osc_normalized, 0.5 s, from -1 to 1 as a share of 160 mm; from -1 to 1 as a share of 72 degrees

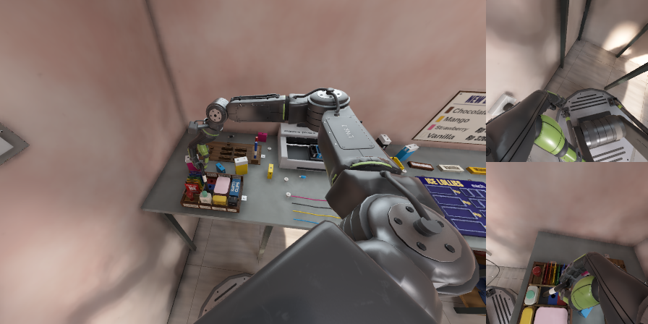R 508 -130 956, -37 14 -92, 82 52 -25, 6, tips 15 36 124, 23 59 125, 7 56 125, -10 41 61, -21 40 55. L 110 187 631, -40 -54 -74, -85 -8 52, 96, tips 15 12 123, 21 -106 124, 4 -106 125, -13 -107 122, -28 -104 102. Base. Head -33 48. Camera 87 -44 1419, 56 -36 -74, -54 -84 0

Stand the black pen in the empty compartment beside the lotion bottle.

[0.013, -0.002, -0.044, -0.005, -0.021, 0.000, 1.00, 0.000, 0.000, 0.000, 0.000, 0.000, 0.000, 0.000, 0.000, 0.000, 0.000, 0.000, 0.000, 0.000, 0.000, 0.000, 0.000, 0.000, 0.000, 0.000, 0.000, 0.000, -1.00, 0.000, 0.000, 0.000, 0.000, 0.000, 0.000, 0.000, 0.000, 0.000, 0.000, 0.000, 0.000, 0.000, 0.000, 0.000, 0.000, 0.000, 0.000, 0.000, 0.000]
